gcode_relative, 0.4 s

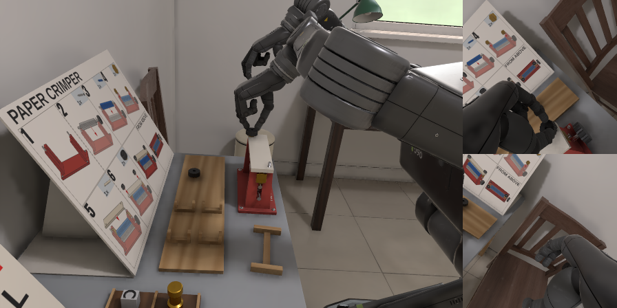R 432 -331 189, 0 0 -100, 100 1 0, 58, tips 15 10 124, 24 83 126, 6 83 125, -10 40 66, -21 39 60. L 470 -118 132, -1 0 -100, -99 13 1, 5, tips 20 -30 123, 21 -55 124, 7 -45 63, -10 -43 56, -22 -41 51. Base. Camera 522 617 423, -2 -89 -45, -100 -2 7

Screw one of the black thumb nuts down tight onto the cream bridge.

T1 G91 G1 X-0.1 Y0.1 Z0.1 A0.0 B0.0 C0.0 S58.6
T2 G91 G1 X-0.4 Y-0.2 Z0.2 A-0.3 B-0.1 C-12.2 S0.0
T2 M100 (thumb) -1.1 5.5 2.0
T2 M100 (index) -0.7 -4.3 3.1
